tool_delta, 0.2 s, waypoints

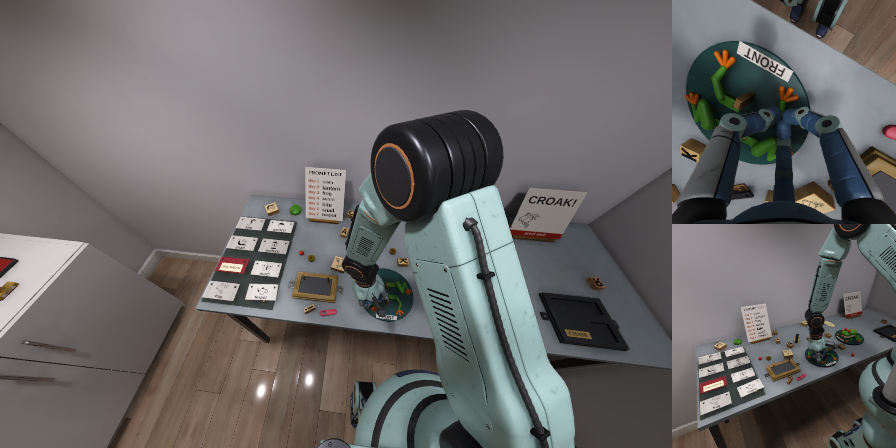R 118 739 252, 23 97 -7, -96 24 17, 3, tips 0 -12 146, 6 4 145, -8 4 146. Base. Camera 768, 0 79 61, 100 0 0

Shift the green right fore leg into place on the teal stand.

R501500501494500500497t500504498i500499499m503496497
